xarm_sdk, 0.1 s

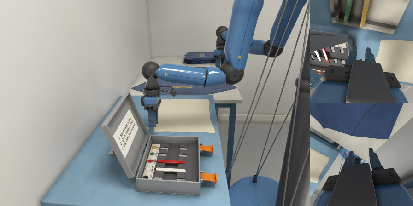R 480 -201 132, 0 0 -100, 0 -100 0, 45. L 300 513 89, -6 9 -99, 59 -80 -11, 28. Base. Camera -414 1058 579, 72 -56 -41, -64 -77 -7
right.set_servo_cartesian([480.0, -200.6, 132.3, 179.9, 0.0, 0.0])
right.set_gripper_position(404)
left.set_servo_cartesian([300.0, 513.0, 89.3, -173.8, 0.0, 36.3])
left.set_gripper_position(253)
base.move(0.0, 0.0, 0.0)

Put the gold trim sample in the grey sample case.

right.set_servo_cartesian([480.2, -200.6, 132.1, 180.0, 0.0, 0.0])
left.set_servo_cartesian([353.9, 509.8, 86.7, -173.8, 2.7, 34.6])
